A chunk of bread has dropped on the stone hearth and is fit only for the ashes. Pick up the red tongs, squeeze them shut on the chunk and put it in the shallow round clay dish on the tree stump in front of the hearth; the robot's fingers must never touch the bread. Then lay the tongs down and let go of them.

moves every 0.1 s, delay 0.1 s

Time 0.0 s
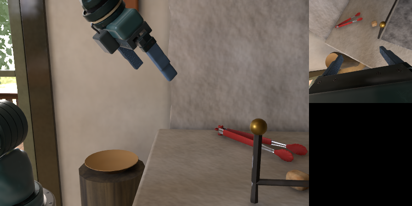C514 R496527414554576536551504414110

hold
R505502505499496500500
R513506512496490500500
R522512521493484500500
R527518529491479500500
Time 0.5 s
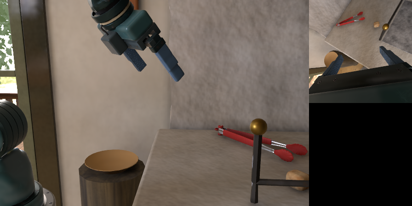C514 R500529417551577538559501419110

R530523535490476501500
R531526539488475502500
R531528541487475503500
R530528541486476503500
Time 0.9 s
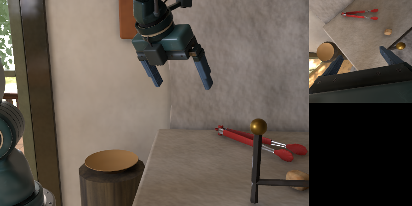C514 R512538432535585540583492444110

R531528540486477504500
R532527539485478504500
R534526538485478504500
R536524537486478503500
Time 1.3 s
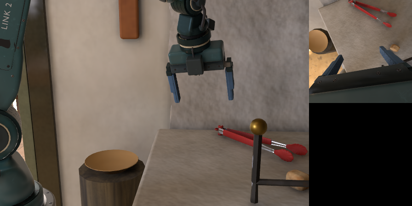C514 R526550448518594530597489476110

R538524537486477503500
R538523536487477503500
R537523535488477502500
R535521533490477501500
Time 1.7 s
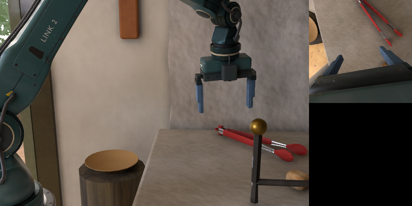C514 R541560463505599514599493511110

R532521532492477501500
R529523531493477501500
R526525529495477501500
R521525525496479500500
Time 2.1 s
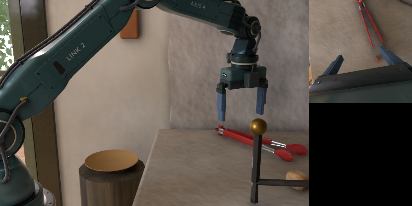C514 R554569476500600503590499543110

R515523519498483499500
R509520513499488499500
R506516508500493499500
R503509504
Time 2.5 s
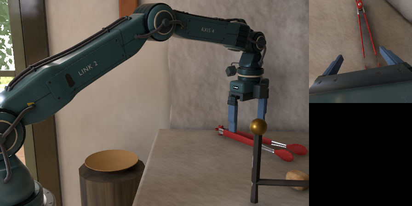C514 R559578483500600500578501562110

hold
hold
hold
R500508499
R500516499
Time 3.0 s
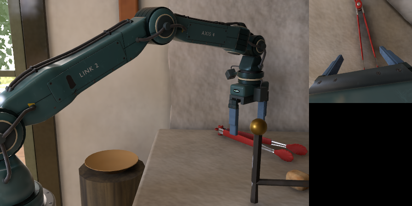C514 R560580483500600500578500563110

R499522500
R500522500
R500520500
R500515500
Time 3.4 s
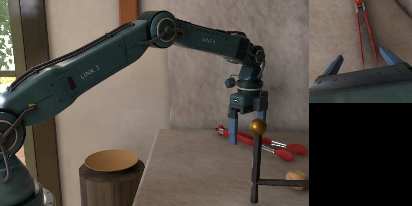C514 R560587483500600500578500563110

R500508500
hold
R500500500
R500500500500500500460
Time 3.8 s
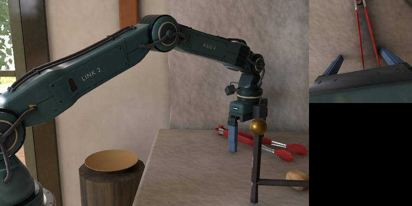C514 R560591483500600500578500563110

R500500500500500500460
R500500500500500500460
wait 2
R500500500500500500460
R500500500500500500460
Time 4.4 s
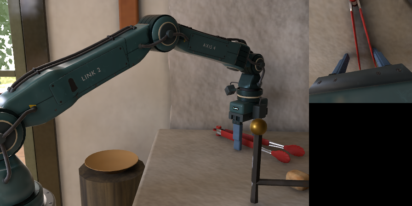C514 R560591483500600500578500563060

R500500500500500500460
R500500500500500500490
R500500500500500500493
R500500500500500500493
R500500500500500500493
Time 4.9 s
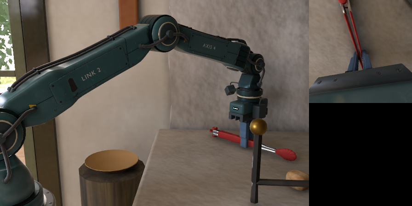C514 R560591483500600500578500563013

hold
R500500500500500500494
R500500500500500500494
R500500500500500500494
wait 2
R499489497501500501500
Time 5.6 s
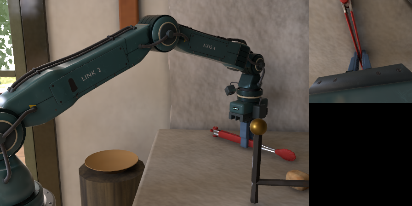C514 R560591483500600500578500563011

R498477493502501502500
R493469482506502505500
R486469472510503508500
R482473467514505510500
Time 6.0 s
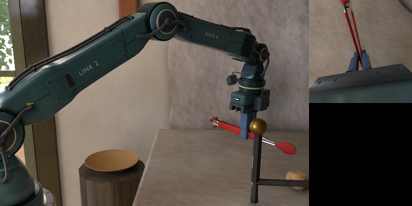C514 R558582478496600506579500561011

R480477468516505512500
R482484470515506512500
R487490472514506511500
R492500480510504508500
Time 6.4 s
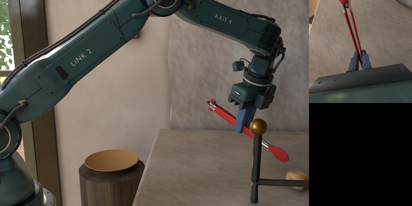C514 R550574466483595527584500555011

R496509489505502504527
R498510497
R500505499
hold
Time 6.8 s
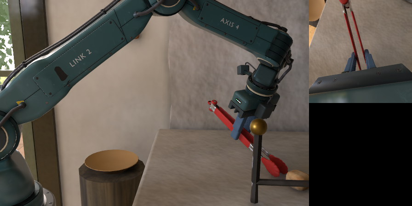C514 R549577462479592534585500553036

R500500500500500501500
hold
hold
hold
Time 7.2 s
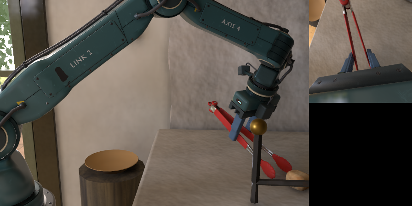C514 R549577462478591534585501553039

R505500491
R510500482
R514500475
R515499475
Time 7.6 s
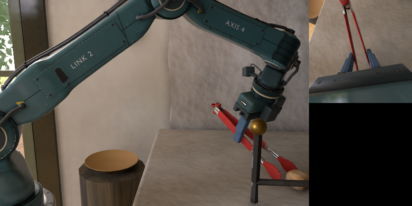C514 R551577457478591534585501553039

R514500477
R511500482
R506500489
hold
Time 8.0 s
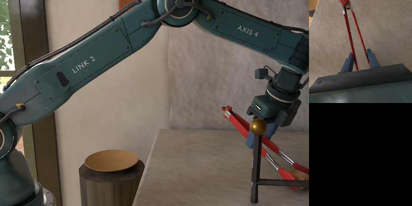C514 R556577448478591534585501553039

hold
R501500500500500500490
R500499500500500500490
R500499500500500500490
hold
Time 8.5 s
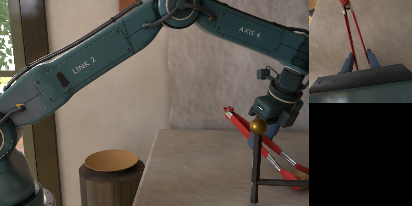C514 R557577448478591534585501553039

R500500500500500500490
R500500500500500500490
R500500500500500500490
R500500500500500500490
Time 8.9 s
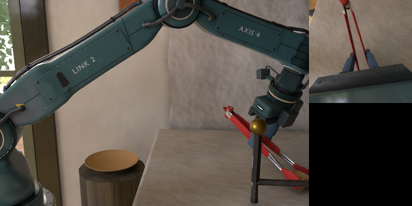C514 R557577448478591534585501553033

hold
hold
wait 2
R498490502
R494481507
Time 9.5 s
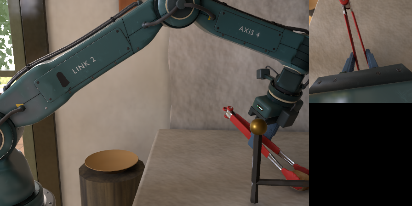C514 R556577448478591534585501553033

R483480518500500499500
R471486529499500499500
R460491536498499498500
R454495537497499497500
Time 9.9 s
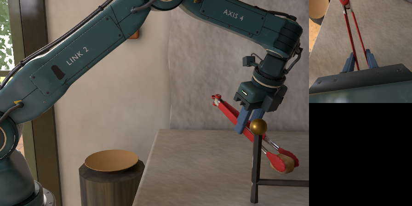C514 R548570457479592534585501552033

R451498535495500497500
R449501532494501497500
R448503530494501497500
R448504529494501496500
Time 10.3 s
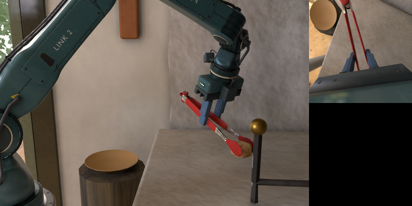C514 R528570471483595527585500552033

R447505529493501496500
R447506528493501496500
R448507529494501497500
R449508530495501497500
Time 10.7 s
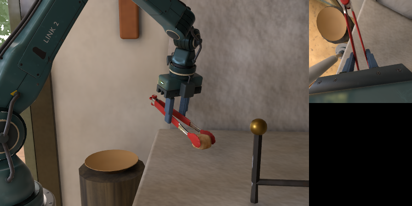C514 R506572483489598518586501551033

R450509531496502497500
R450510533497502497500
R451511533497502498500
R451513533497501499500
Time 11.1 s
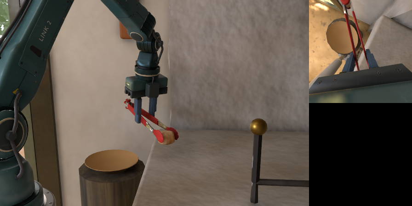C514 R486576496493599513587500549033

R451515532498501499500
R451518531498501499500
R455520528
R458523524498500500500
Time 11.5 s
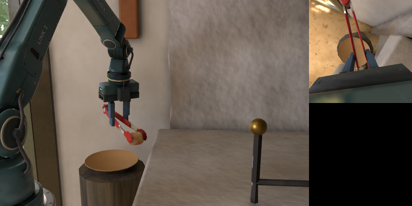C514 R466583510495599509588500547033

R467525518
R475526513499499500500
R486525507
R493521503
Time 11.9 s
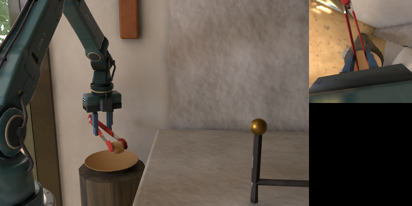C514 R453593517495600507588501548033

R498512501
hold
R500500500
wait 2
R501506500499500499500
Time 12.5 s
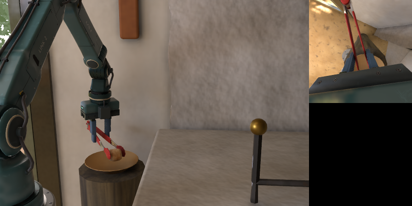C514 R452598517495600508588501548033

R501513500
R500515500
R500513500499500500510
R500508500499500500505
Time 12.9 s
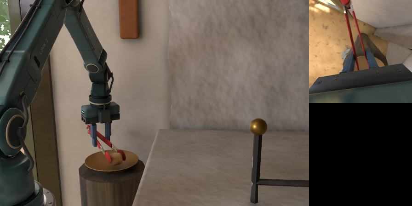C514 R452602517496600507588501548033

hold
hold
hold
hold
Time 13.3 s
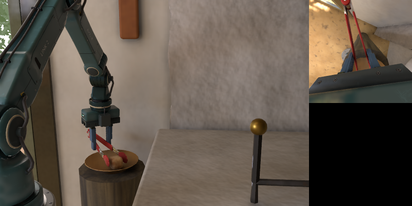C514 R452604517496600506588501548039

hold
hold
R495497508505500502500
R491495517509500504500
R488493523508500505500
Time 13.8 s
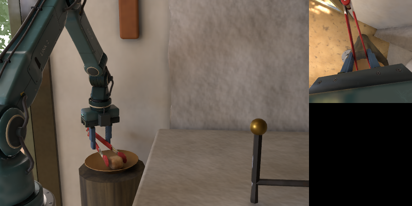C514 R451604519494599510588500548039

R487492524506500504500
R488491522505500503500
R490492518
R494495511502500501500
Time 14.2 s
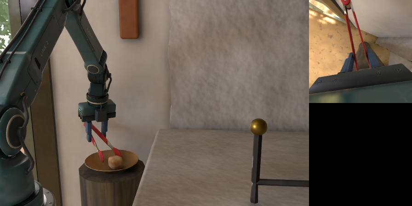C514 R446601528489598519588501548039

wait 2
R501500500500500500490
R501500500500500500490
R500500500500500500490
hold
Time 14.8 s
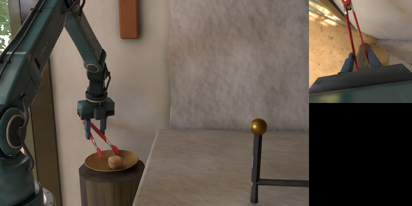C514 R445600530488597520588501548039

hold
R500499499500500500490
R500499500500500500490
R500499500500500500490
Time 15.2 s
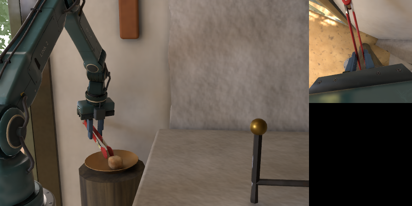C514 R445600530488597520588501548021

R500500500500500500490
R500500500500500500493
R500500500500500500494
R500500500500500500494
hold
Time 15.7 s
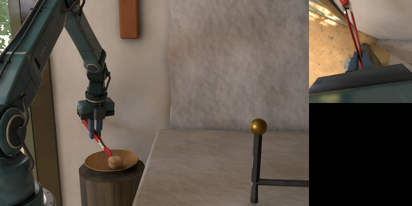C514 R445600530488597520588501548013

hold
R500499500500500500494
R500499500500500500494
R500499500500500500494
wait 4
R501488500
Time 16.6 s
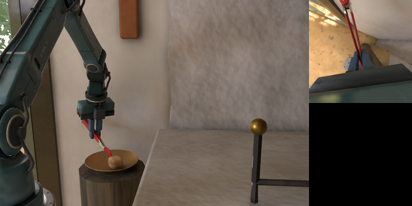C514 R445600530488597520588501548011

R504476499499500499500
R516467495498499499500
R530467490496498498500
R543470482495497498500
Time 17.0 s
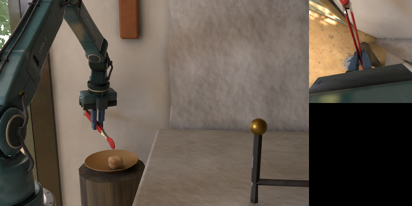C514 R450590529489598518587501549011

R550476476495496497500
R553483472495495497500
R554488470496494497500
R554491468497493498500
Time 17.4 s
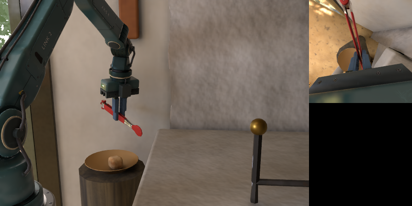C514 R470581519492599511584501554011

R554493468497493498500
R555497469497493498500
R555499471498493497500
R556500473499494497500
